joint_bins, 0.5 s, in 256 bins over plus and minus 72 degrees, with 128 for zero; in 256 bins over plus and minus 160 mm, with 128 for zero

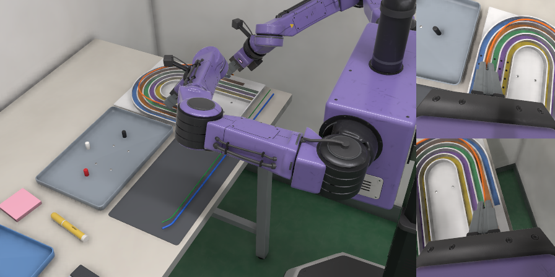R joints 88 70 80 128 20 82 54, 526 -261 864, 63 -10 -77, -15 -99 0, 2. L joints 94 7 74 81 32 82 64, 617 -49 863, 64 1 -77, 2 -100 0, 3. Torso joints 671. Base. Camera -55 991 1816, 35 -66 -67, -90 -44 -4

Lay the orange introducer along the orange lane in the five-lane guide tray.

128 124 128 115 153 125 111 47 122 124 133 110 149 127 105 10 128 128 128 128
